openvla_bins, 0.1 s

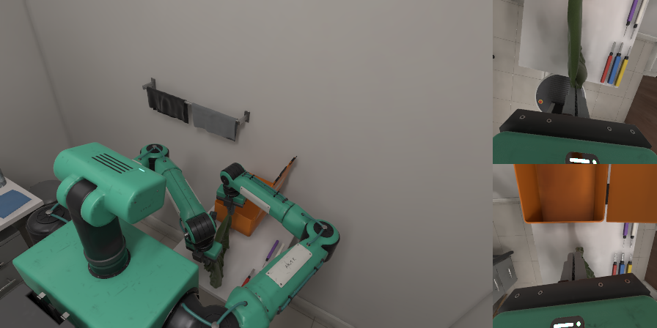R -62 192 1174, -7 73 68, 93 29 -23, 2. L -136 329 988, -2 69 72, 90 33 -29, 2. Base. Camera 1063, 10 -79 -61

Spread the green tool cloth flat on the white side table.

137 122 121 128 130 129 7 134 120 122 128 130 129 0 128 128 128
